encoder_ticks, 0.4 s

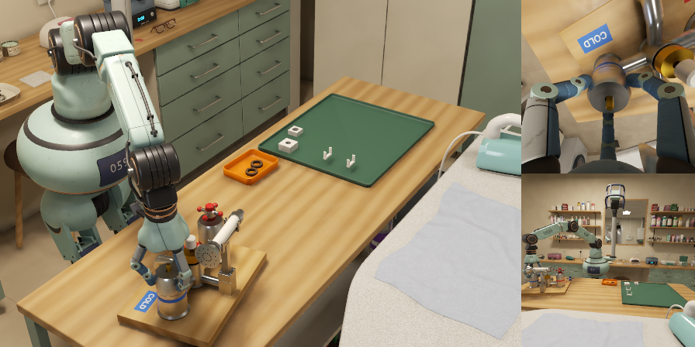R joints 29 57 56 2 63 -79, 577 -328 113, 0 0 -100, 67 75 0, 52, tips 0 -33 146, 31 18 146, -29 17 146. Torso joints 317. Base. Camera 1333 -1034 996, -50 67 -54, 81 59 -2
2383,2694,2686,2076,2769,1152,52,0,-33,146,31,18,146,-29,17,146,317,0,0,2048

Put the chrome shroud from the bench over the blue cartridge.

2383,2693,2686,2076,2770,1152,59,0,-38,146,35,20,146,-33,19,146,317,0,0,2048
